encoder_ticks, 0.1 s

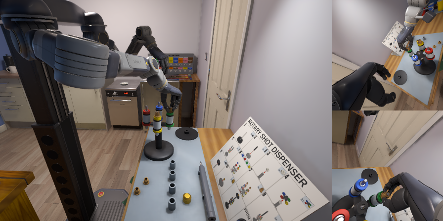R joints 37 83 -104 104 53 -45 41, 480 -33 254, 4 2 -100, 75 66 4, 9, tips 14 32 124, 24 57 124, 6 56 124, -10 43 56, -22 42 51. L joints 64 56 -58 122 67 -95 5, 411 202 372, 0 0 -100, -83 56 0, 44, tips 15 -17 124, 24 -76 125, 6 -76 125, -10 -40 66, -22 -39 59. Torso joints 788. Base. Camera 485 -734 565, -3 91 -42, 100 4 0
2467,2990,861,3230,2656,1533,2513,9,14,32,124,24,57,124,6,56,124,-10,43,56,-22,42,51,2773,2686,1393,3439,2814,964,2104,44,15,-17,124,24,-76,125,6,-76,125,-10,-40,66,-22,-39,59,788,0,0,2048

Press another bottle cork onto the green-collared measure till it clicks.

2468,2999,867,3238,2670,1525,2507,0,17,49,119,23,52,122,6,49,122,-11,44,55,-22,42,51,2774,2687,1396,3442,2816,961,2106,44,15,-17,124,24,-76,125,6,-76,125,-10,-40,66,-21,-39,58,788,0,0,2048
